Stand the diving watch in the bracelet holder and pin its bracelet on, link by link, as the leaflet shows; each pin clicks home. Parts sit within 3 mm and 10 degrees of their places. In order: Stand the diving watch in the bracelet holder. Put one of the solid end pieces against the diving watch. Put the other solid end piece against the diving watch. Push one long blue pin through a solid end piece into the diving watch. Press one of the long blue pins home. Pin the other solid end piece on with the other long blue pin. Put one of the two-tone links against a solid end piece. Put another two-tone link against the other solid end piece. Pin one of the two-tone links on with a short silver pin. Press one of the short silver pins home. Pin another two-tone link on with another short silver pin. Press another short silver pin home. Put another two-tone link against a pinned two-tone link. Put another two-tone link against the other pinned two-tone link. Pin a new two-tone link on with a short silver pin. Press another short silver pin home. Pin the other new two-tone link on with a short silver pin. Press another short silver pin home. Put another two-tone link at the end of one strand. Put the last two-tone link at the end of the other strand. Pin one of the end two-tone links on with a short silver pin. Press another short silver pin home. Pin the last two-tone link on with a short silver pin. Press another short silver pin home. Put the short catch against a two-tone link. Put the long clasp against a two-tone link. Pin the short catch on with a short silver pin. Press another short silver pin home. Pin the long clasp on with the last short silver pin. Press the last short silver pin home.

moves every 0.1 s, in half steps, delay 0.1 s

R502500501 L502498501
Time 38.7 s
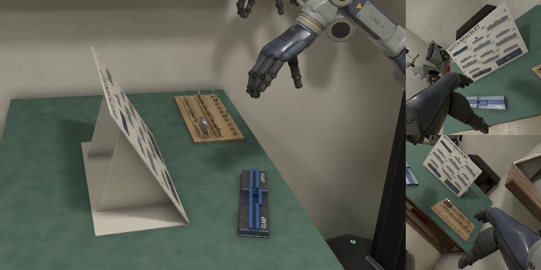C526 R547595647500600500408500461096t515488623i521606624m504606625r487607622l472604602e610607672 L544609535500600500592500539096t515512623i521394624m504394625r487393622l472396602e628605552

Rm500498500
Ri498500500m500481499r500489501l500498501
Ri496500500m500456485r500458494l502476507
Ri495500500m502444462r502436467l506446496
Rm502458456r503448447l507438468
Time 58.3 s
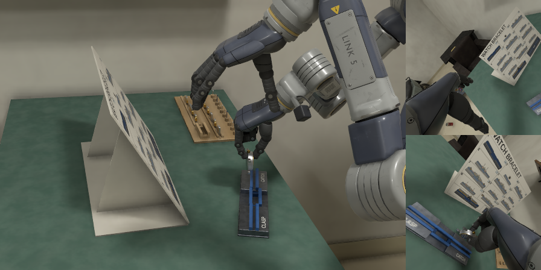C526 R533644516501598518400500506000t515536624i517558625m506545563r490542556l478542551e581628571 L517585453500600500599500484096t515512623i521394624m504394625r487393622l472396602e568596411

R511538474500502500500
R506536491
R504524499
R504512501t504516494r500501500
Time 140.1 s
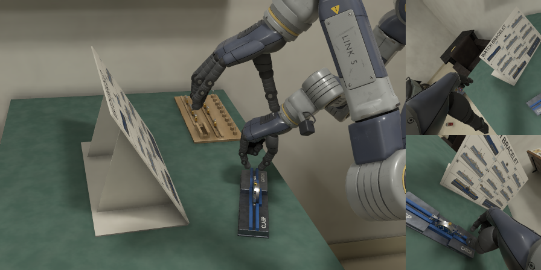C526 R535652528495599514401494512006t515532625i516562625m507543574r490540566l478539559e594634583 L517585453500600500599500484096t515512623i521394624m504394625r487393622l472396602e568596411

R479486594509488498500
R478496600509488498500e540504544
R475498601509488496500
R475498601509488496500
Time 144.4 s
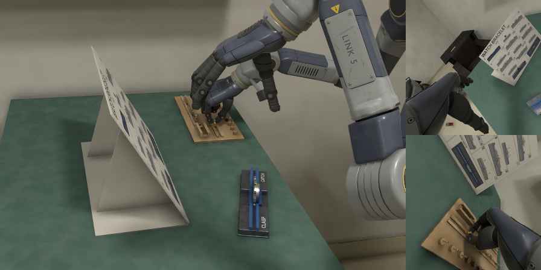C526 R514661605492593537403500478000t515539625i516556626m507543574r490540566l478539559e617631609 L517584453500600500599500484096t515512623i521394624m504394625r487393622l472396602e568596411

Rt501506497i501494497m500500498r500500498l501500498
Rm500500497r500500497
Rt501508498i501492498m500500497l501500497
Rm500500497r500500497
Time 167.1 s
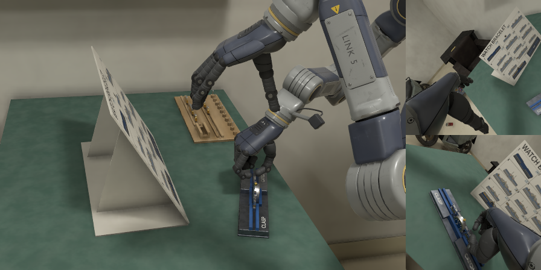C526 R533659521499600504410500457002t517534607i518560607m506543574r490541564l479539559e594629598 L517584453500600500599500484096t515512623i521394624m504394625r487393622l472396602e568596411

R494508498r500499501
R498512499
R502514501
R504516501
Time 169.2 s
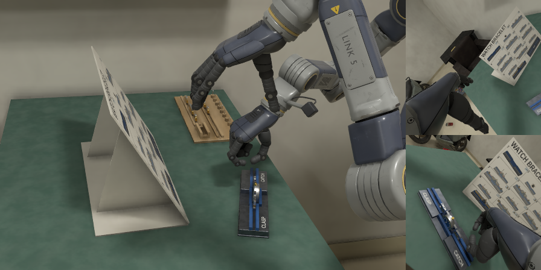C526 R531654529499600504407500464003t517534607i518560607m506543574r490540566l479539560e595628601 L517585453500600500599500484096t515512623i521394624m504394625r487393622l472396602e568596411

R493498606500524500500e554508529
R493500606500524500500e552504524
R491500605500526500500e548502521
R491500605500526500500e543500518
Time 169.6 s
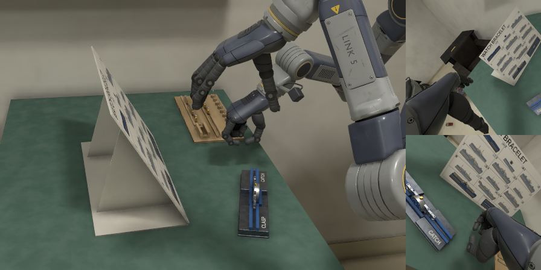C526 R529653551499600503402500481003t517534607i518560607m506543574r490540566l479539560e607630607 L517584453500600500599500484096t515512623i521394624m504394625r487393622l472396602e568596411

R493500606501524498500e537498516
R493498606502524499500e531496515
R493498606502526501500e527494515
R493500606500526500500e523494516
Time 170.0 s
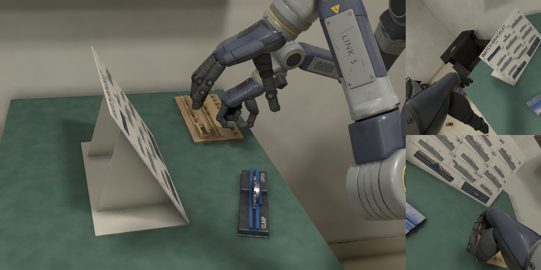C526 R527653574500600503400500500003t517534607i518560607m506543574r490540566l479539560e616630611 L517584453500600500599500484096t515512623i521394624m504394625r487393622l472396602e568596411

R491500605500526500500e517492515
R491498605502524501500e510490515
R491498605502524501500e508488517
R493498606500526500500e503486519
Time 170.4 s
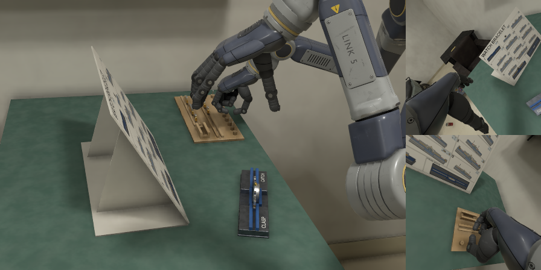C526 R524653597501600503402500519003t517534607i518560607m506543574r490540566l479539560e620628614 L517584453500600500599500484096t515512623i521394624m504394625r487393622l472396602e568596411

R493500604500526500500e499486518
R492502601502524501500e497486518
R492506593502522501500e496486515
R495512573499518502500e497492510
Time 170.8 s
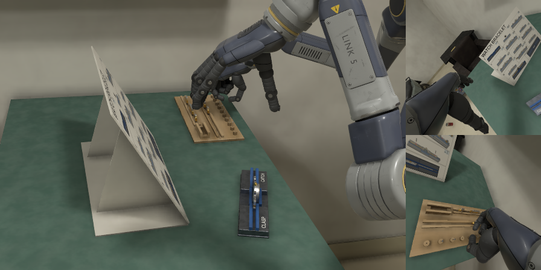C526 R522653623502600503408501539003t517534607i518560607m506543574r490540566l479539560e620624619 L517584453500600500599500484096t515512623i521394624m504394625r487393622l472396602e568596411

R497520551499512502500
R499522527502506501500
R502520509
R502512499
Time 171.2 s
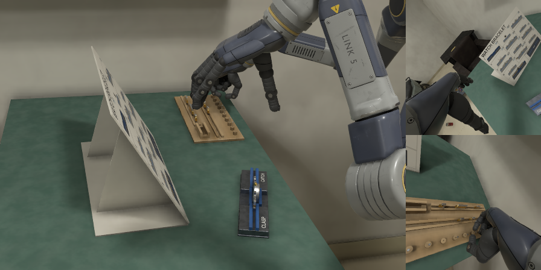C526 R521657632502600503411500546003t517534607i518560607m506543574r490540566l479539560e620624619 L517584453500600500599500484096t515512623i521394624m504394625r487393622l472396602e568596411

hold
hold
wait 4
R501500498
hold
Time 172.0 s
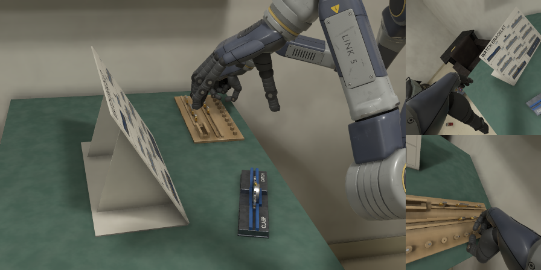C526 R521659632502600503411500546003t517534607i518560607m506543574r490540566l479539560e621625618 L517584453500600500599500484096t515512623i521394624m504394625r487393622l472396602e568596411

hold
hold
R502504501
R499508502
R499514504
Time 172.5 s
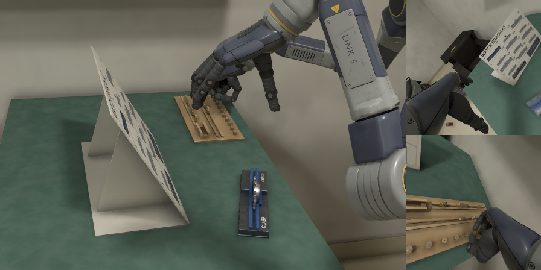C526 R521659632502600503411500546003t517534607i518560607m506543574r490540566l479539560e620625618 L517584453500600500599500484096t515512623i521394624m504394625r487393622l472396602e568596411

R499516504
R501514502
R502510501
hold
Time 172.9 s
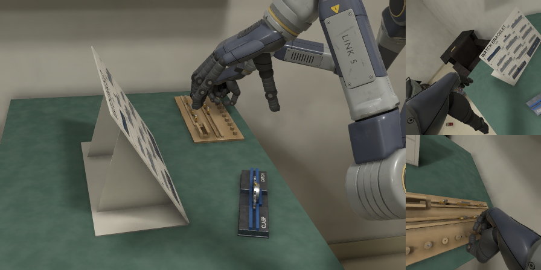C526 R520663633502600503411500546003t517534607i518560607m506543574r490540566l479539560e620626617 L517584453500600500599500484096t515512623i521394624m504394625r487393622l472396602e568596411

hold
Rt500504500i500496501
hold
Ri500495500
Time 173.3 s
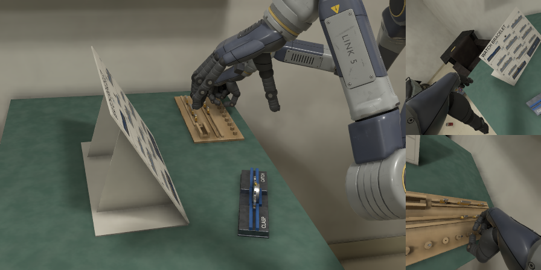C526 R520663633502600503411500546001t517535607i518558608m506543574r490540566l479539560e621626617 L517584453500600500599500484096t515512623i521394624m504394625r487393622l472396602e568596411

Rt500502500i501494500
Rt500502500
hold
Rt500504499i500499499
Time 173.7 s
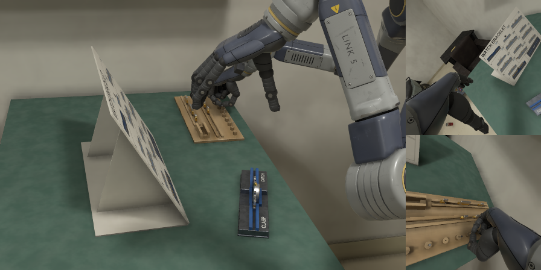C526 R520663633502600503411500546000t517538607i519552609m506543574r490540566l479539560e621626617 L517584453500600500599500484096t515512623i521394624m504394625r487393622l472396602e568596411

Rt500501498i500497498
Rt501503498i501495497m500500497r500500498l500500498
Rr500500497l501500497
R501500498m500500497
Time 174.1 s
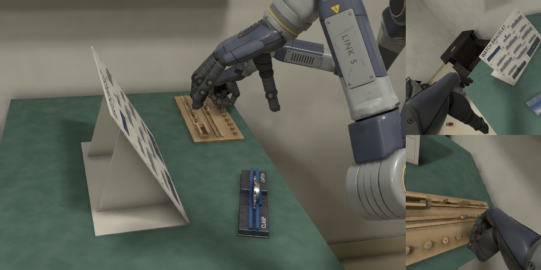C526 R520663633502600503411500546000t518539606i520551607m507543572r490540564l479539558e621626617 L517584453500600500599500484096t515512623i521394624m504394625r487393622l472396602e568596411

Rt500503498m500500497r500500497l501501497
R502492499m500500497r500500497
R502482499m500500497l500500498
R500472500r500501498l500501498
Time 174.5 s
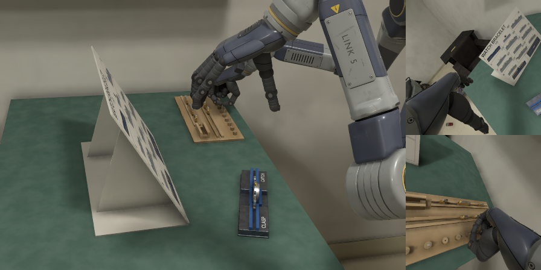C526 R520662633502600503411500546000t518539606i520551607m507543568r490540561l479540555e620626617 L517584453500600500599500484096t515512623i521394624m504394625r487393622l472396602e568596411

R501466498t500504498m500501498
R503456488500498500500e493484517
R505448472500494500500r500501500
R507454444500490500500
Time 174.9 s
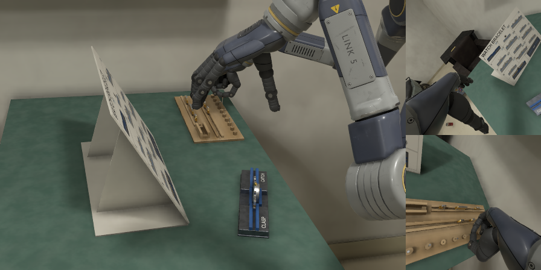C526 R520654631502600503411500545000t517539606i520551607m507544566r490541559l479541554e619624619 L517584453500600500599500484096t515512623i521394624m504394625r487393622l472396602e568596411

R508466415498484499500
R510482399500480500500t501505498i501496498r499501499e494508490
R512494393500478500500t501506497i501495497m500500499r499501498l500500499e495510488
R512498392500478500500m500500498e490512485
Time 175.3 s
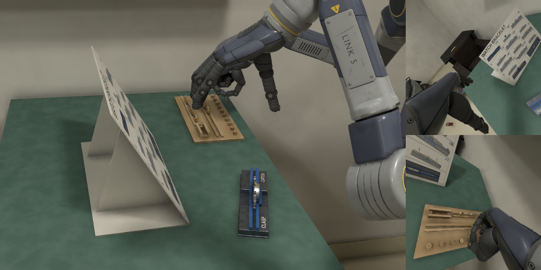C526 R522648612501600504406500533000t518539606i520551608m507544566r490542559l479541554e618624619 L517584453500600500599500484096t515512623i521394624m504394625r487393622l472396602e568596411

R510500391498478499500t501507496i500493496r500501498l500500498e484512483
R510500393498478499500t501505497i500495497m500500498l500501498e479508484
R512500393500478500500t501506497r500501498
R512498393500478500500t501505498i501496498m500501499
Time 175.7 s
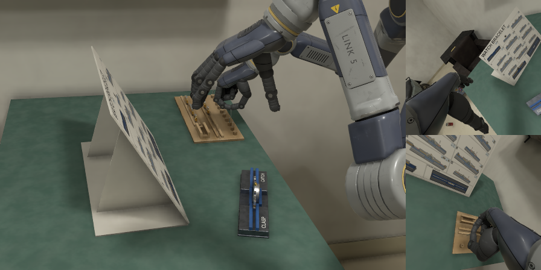C526 R524648589500600503402500517000t518539606i520550608m507544564r490543557l478541551e616627615 L517584453500600500599500484096t515512623i521394624m504394625r487393622l472396602e568596411

R510498391498478499500
R510498391500478500500t501505497e457498484
R512498393500478500500t501503498i500497498m500500501r500500501l501500501e452496485
R511498395500478500500r500499502l501499501e449496480
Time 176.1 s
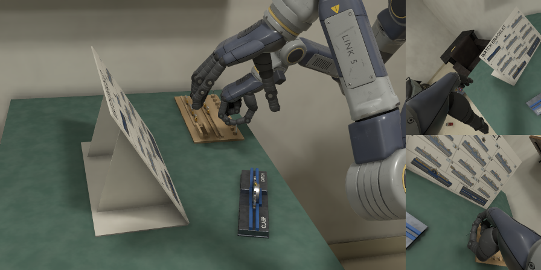C526 R526648565500600504400500501000t518539607i520551608m507545563r490543556l478542551e608628611 L517584453500600500599500484096t515512623i521394624m504394625r487393622l472396602e568596411

R512500393498478499500m500499502l501499502e447496473
R512500393498478499500e444494469
R510498393500478500500e441492464
R510496393499478502500m500500501e440488459
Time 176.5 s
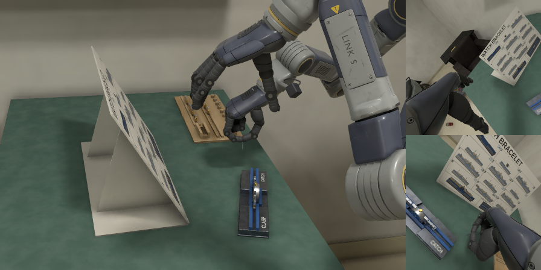C526 R528648538500600504402501482000t518539606i520551608m507544565r490542558l479541553e593626603 L517584453500600500599500484096t515512623i521394624m504394625r487393622l472396602e568596411

R512498393498478501500e441486455
R511498395498478499500t501504498e443484452
R511498397500478500500i500497498e446482446
R510498407499482502500t501504497i500496498m500500499e456482449
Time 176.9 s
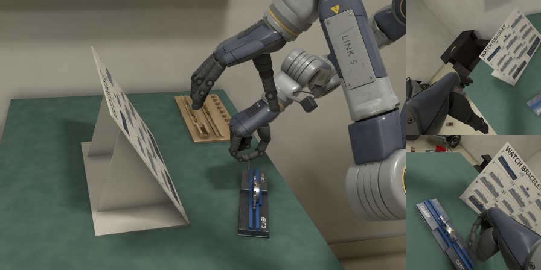C526 R530648518500600504405501468000t518539606i520551608m507544566r490542558l479541553e583624595 L517584453500600500599500484096t515512623i521394624m504394625r487393622l472396602e568596411

R510500422498484501500t501505497i500496497m500500498r500500499l500500499e466486456
R508498448498488501500i501496498l500501499
R506498470
R503498488498498499500i501496498r500501499
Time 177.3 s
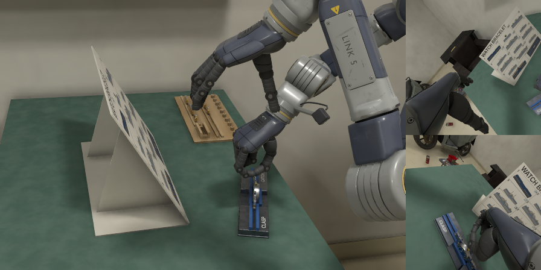C526 R532648503498600504409500458000t518539606i520551608m507544564r490542557l478541552e575620586 L517585453500600500599500484096t515512623i521394624m504394625r487393622l472396602e568596411

Rt500504498i500497498
Rt500503498
Rm500500501r500499501l500499501
hold
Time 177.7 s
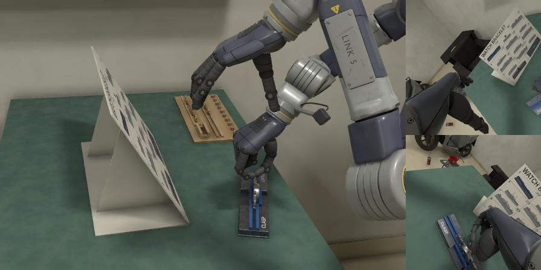C526 R532648502499600503409500458000t518539606i520551608m507544564r490543557l478542552e575620585 L517584453500600500599500484096t515512623i521394624m504394625r487393622l472396602e568596411

Ri500496498m500500502
Rr500500501
Rl501500501
R503500503
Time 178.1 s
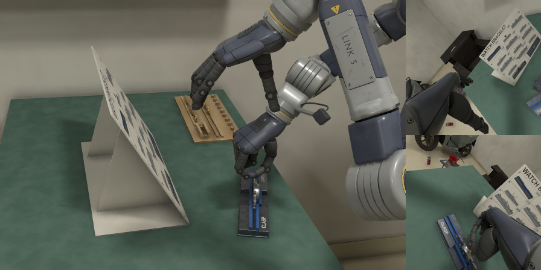C526 R532648502499600503409500458000t518539606i519550608m507544566r490542558l478541553e575620585 L517584453500600500599500484096t515512623i521394624m504394625r487393622l472396602e568596411

hold
R501498502
hold
R501500502499500502500
R504504501
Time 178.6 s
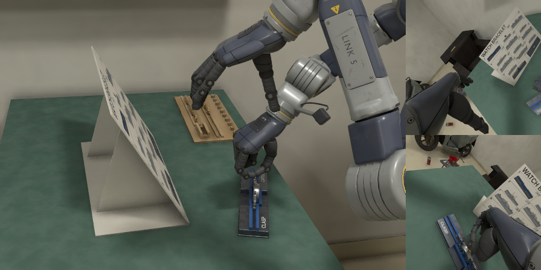C526 R532648502499600503409500458000t518539606i519550608m507544566r490542559l479541553e575620585 L517585453500600500599500484096t515512623i521394624m504394625r487393622l472396602e568596411

R504508501499500504500
R503508503497500505500
R503508503497500505500
R503510503497500505500
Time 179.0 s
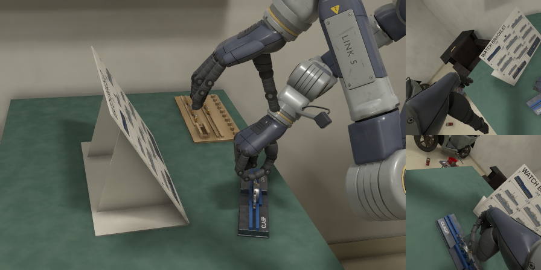C526 R532650502496600501409497458000t518539606i519550608m507544566r490542559l479541553e577622586 L517585453500600500599500484096t515512623i521394624m504394625r487393622l472396602e568596411

R503510503
R504508501497500503500
R502508501497500505500
R503510503497500505500
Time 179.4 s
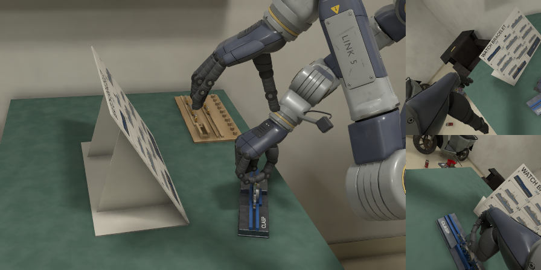C526 R532652502493600499410493458000t518539606i519550608m507544566r490542559l479541553e580624587 L517585453500600500599500484096t515512623i521394624m504394625r487393622l472396602e568596411

R503510503497500505500
R503508503497500503500
R501504502
R502502501499500502500
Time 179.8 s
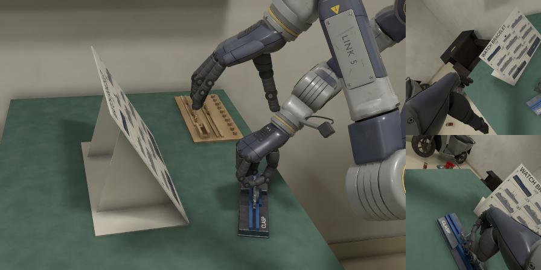C526 R532654502490599497410490458000t518539606i519550608m507544566r490542559l479541553e583626588 L517584453500600500599500484096t515512623i521394624m504394625r487393622l472396602e568596411

hold
hold
hold
R503500503
R503502503
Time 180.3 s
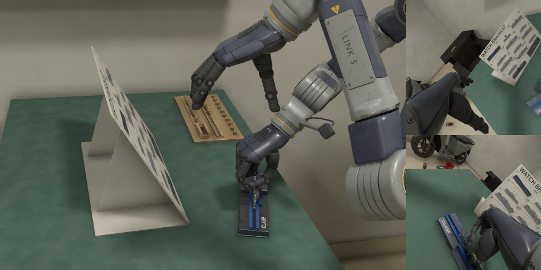C526 R532654502489599497410489458000t518539606i519550608m507544566r490542559l479541553e583626588 L517585453500600500599500484096t515512623i521394624m504394625r487393622l472396602e568596411

R502504501
R502504501
R502504501
R501504502
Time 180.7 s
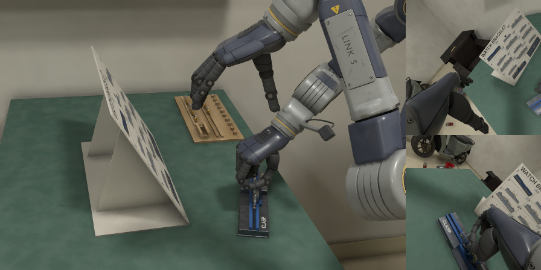C526 R532655502489599497410489458000t518539606i519550608m507544566r490542559l479541553e584627588 L517585453500600500599500484096t515512623i521394624m504394625r487393622l472396602e568596411

R501504502
R501504502
hold
R504500501
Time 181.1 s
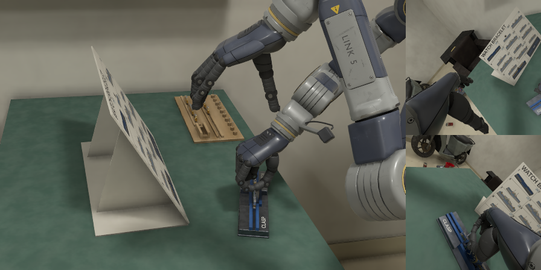C526 R532656502489599497410489458000t518539606i519550608m507544566r490542559l479541553e584627588 L517584453500600500599500484096t515512623i521394624m504394625r487393622l472396602e568596411

R504500501
hold
hold
R501502502
R501506502
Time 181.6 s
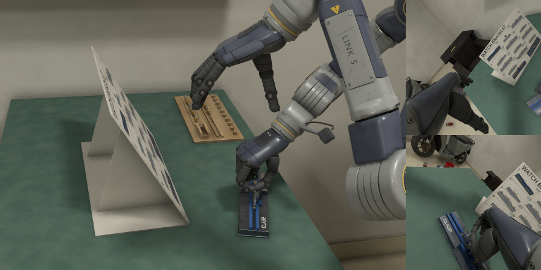C526 R532656502489599497410489458000t518539606i519550608m507544566r490542559l479541553e584627588 L517584453500600500599500484096t515512623i521394624m504394625r487393622l472396602e568596411

R501508502e499498504
R504512501
R504512501t500505498i501496497m500500499r500500499l500500499
R503514503t500504499i501497498
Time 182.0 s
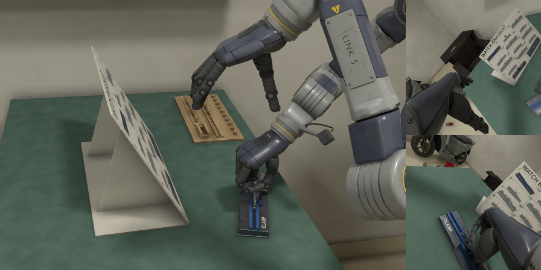C526 R532658502489599497410489458000t518539606i519550608m507544566r490542559l479541553e584627589 L517584453500600500599500484096t515512623i521394624m504394625r487393622l472396602e568596411

Rt500501499i500499499
Rt500499500i500501500m500500501r500500501l500500501
Rt500497500i499502501m500500501r500500501
Rt500496500i499504501
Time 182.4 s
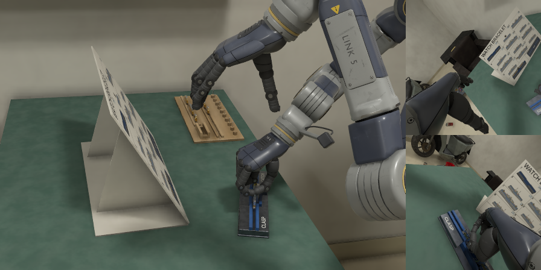C526 R532659502489599497410489458000t518539606i519551607m507544565r490542558l478541553e585627589 L517584453500600500599500484096t515512623i521394624m504394625r487393622l472396602e568596411

Rt500494502i499504501
R502500501t500492502i499508500m500500502r500499503l500500502
Rt500492502m500501504r500499504
Rt500492502m500499507r500499504
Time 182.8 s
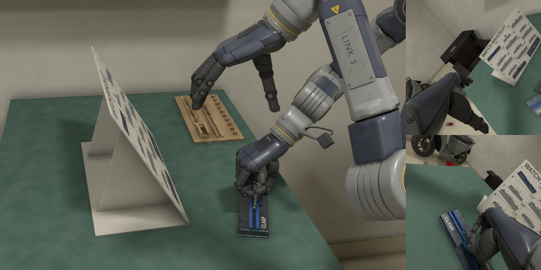C526 R532659502489599497410489458000t518535606i519556608m507544566r490542560l478541554e585627589 L517585453500600500599500484096t515512623i521394624m504394625r487393622l472396602e568596411

Rr500498503l500500502
Rt500495502r500499503
R504494501m499500502
R502488501t499497501l501498503
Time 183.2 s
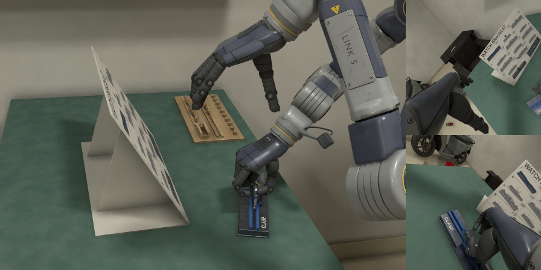C526 R532659502489599497410489458007t518529606i518561608m507543573r490540565l478541557e585627589 L517584453500600500599500484096t515512623i521394624m504394625r487393622l472396602e568596411

R498490499501500496500t499500500
R497494497504500493500t500506498r500500501l500500501
R495498495506500493500t500507499l500500501
R495498495506500493500
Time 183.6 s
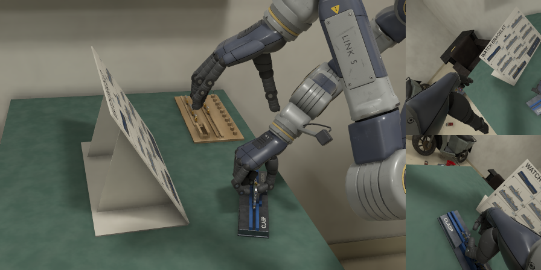C526 R531658502493600499410493458007t517530606i518561608m506543574r490540566l478539559e581625587 L517584453500600500599500484096t515512623i521394624m504394625r487393622l472396602e568596411

R495498495504500493500
R495500495504500493500
R499506498
R500510500501500498500
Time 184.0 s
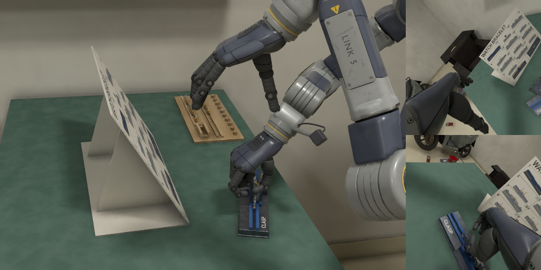C526 R530658500498600503409499458003t517534606i518561608m506543574r490540566l479539560e578623584 L517584453500600500599500484096t515512623i521394624m504394625r487393622l472396602e568596411

R502516501
R504520501t501499500
R504522501
R503522503
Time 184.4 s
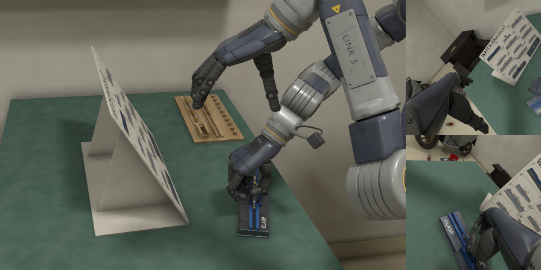C526 R530660500498600503409500458001t517536603i518561608m506543574r490540566l479539560e579624584 L517584453500600500599500484096t515512623i521394624m504394625r487393622l472396602e568596411

R501512502t501497503
R501498502t501497504
R504492501t500497504
R504488501t500497504
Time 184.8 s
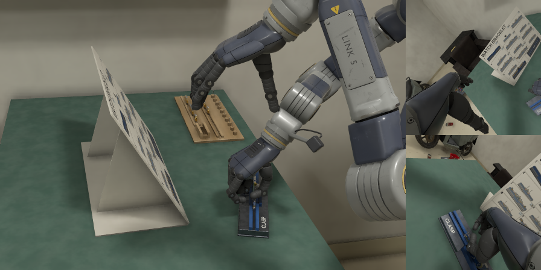C526 R530661500499600503409500458002t518535604i518561608m506543574r490540566l479539560e579624584 L517585453500600500599500484096t515512623i521394624m504394625r487393622l472396602e568596411

Rt500497503
Rt500499501
Rt500501499
hold
R502496501
R502488501e489490501
